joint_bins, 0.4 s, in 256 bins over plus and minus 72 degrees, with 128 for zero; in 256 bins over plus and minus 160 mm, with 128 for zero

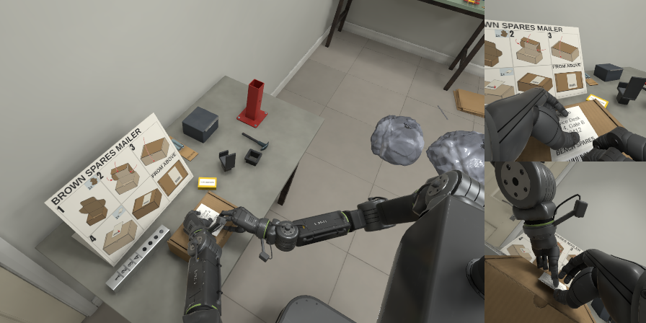R joints 11 20 -47 98 -56 -38 88, 542 -41 111, 69 21 -69, 71 0 71, 17, tips 13 24 104, 20 54 105, 5 54 105, -9 34 55, -18 33 50. L joints 68 20 -104 69 28 -15 113, 613 -34 96, 1 -67 -74, -100 -1 -1, 19, tips 13 -17 105, 12 -61 106, 5 -36 62, -8 -34 56, -18 -33 50. Torso joints 762. Base. Camera 328 319 975, 27 -56 -79, -85 -52 7

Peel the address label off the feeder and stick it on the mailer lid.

128 129 128 129 128 127 128 55 128 128 128 128 128 128 128 128 128 128 128 128 128 128 128 128 128 128 128 128 128 128 61 128 128 128 128 128 128 128 128 128 128 128 128 128 128 128 128 128 128 128
